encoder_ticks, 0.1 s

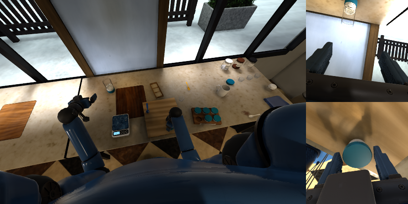R joints -2 -9 106 0 -97 -42, 379 -203 62, 0 0 -100, 71 -71 0, 65. L joints 20 1 123 18 -69 -18, 576 330 313, 85 0 -53, 0 100 0, 94. Torso joints 741. Base. Head -10 57. Camera 98 -13 894, 53 -10 -84, -18 -98 0
2020,1945,3258,2048,940,1565,65,2280,2059,3449,2257,1265,1847,94,741,0,0,2048,1930,2701

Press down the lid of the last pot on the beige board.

2021,1945,3272,2048,927,1565,65,2280,2059,3449,2257,1265,1847,94,741,0,0,2048,1930,2700
